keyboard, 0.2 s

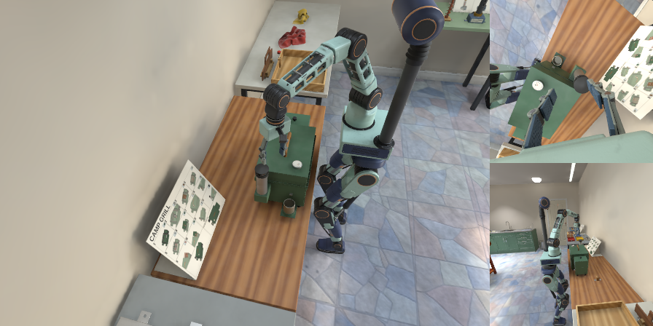R 68 899 863, -2 100 4, -86 0 -51, 75. Base. Camera 1304, -3 74 68, 100 5 0

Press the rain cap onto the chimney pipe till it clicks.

esc
